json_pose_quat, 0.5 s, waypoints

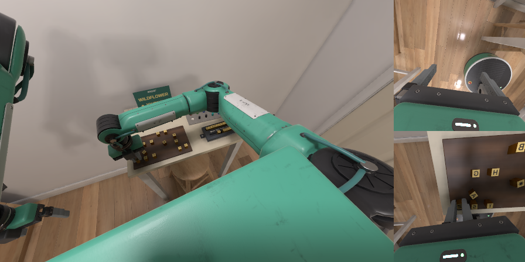R 454 106 34, 0 -1 -100, 5 -100 1, 13. L 344 421 32, 0 0 -100, 0 -100 0, 110. Base. Head -24 53. Camera 123 -30 561, 54 -25 -80, -41 -91 0
{"right": {"position": [0.454, 0.106, 0.034], "rotation": [0.005, 1.000, 0.025, -0.001], "gripper": 0.013}, "left": {"position": [0.344, 0.421, 0.032], "rotation": [0.000, 1.000, 0.000, -0.001], "gripper": 0.110}, "base": [0.000, 0.000, 0.000], "head": [-0.425, 0.926]}

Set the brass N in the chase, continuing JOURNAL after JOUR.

{"right": {"position": [0.453, 0.106, 0.051], "rotation": [0.005, 1.000, 0.024, -0.001], "gripper": 0.000}, "left": {"rotation": [0.000, 1.000, 0.000, 0.000]}}
